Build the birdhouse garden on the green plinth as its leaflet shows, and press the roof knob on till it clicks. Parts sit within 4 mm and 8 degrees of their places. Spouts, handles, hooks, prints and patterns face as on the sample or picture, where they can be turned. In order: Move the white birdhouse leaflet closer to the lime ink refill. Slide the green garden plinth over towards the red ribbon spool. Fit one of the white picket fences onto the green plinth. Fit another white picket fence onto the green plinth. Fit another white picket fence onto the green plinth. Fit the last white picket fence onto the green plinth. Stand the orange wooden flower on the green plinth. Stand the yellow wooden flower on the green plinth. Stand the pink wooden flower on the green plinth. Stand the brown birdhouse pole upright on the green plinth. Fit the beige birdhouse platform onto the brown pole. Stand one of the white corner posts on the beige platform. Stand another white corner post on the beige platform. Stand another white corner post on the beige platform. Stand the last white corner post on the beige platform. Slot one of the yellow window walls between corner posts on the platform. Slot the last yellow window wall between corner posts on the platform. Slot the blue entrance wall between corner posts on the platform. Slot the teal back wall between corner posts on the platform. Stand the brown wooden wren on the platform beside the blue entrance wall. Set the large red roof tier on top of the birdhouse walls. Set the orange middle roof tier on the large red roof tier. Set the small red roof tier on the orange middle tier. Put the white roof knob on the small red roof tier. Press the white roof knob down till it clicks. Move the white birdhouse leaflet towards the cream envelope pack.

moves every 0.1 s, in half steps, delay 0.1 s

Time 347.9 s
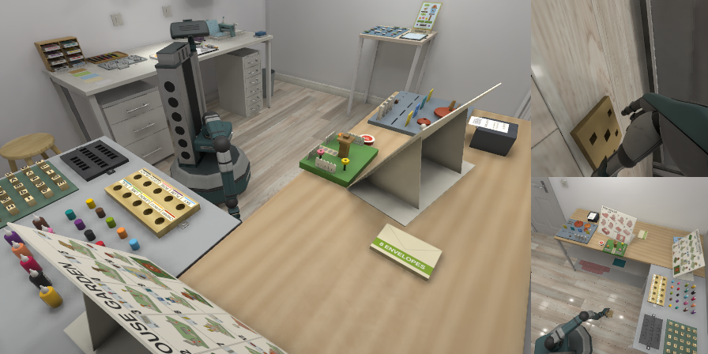C538 R453833517468582453582500443072t515488623i515605624m506544574e436702578

R500518500
hold
hold
Rt500509502i500493502
Rt500510502i500490502
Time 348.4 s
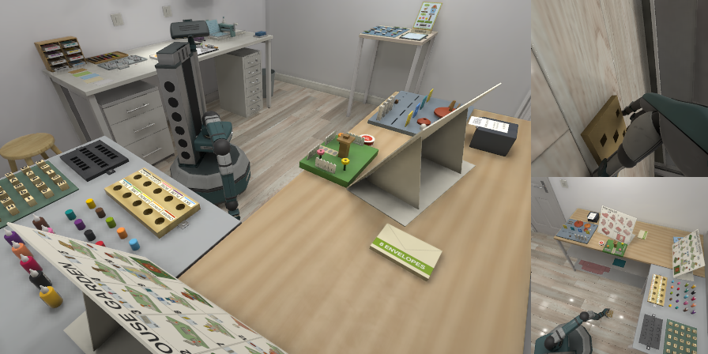C538 R453835517468582453582500443070t515489623i515604624m506544574e436705578

Rt500509501i500491501
Rt500501500i500494500
Rt500503501i500498501
Rt500507502i500495502m500500497
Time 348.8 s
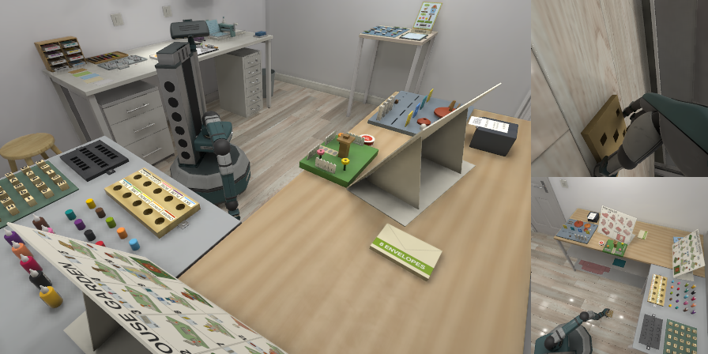C538 R453835517468582453582500443061t515494624i516596625m506544574e436705578

hold
Rt501507501i500494501m500500497
Rm500500497
Rm500500497
Rt500506501m500500497
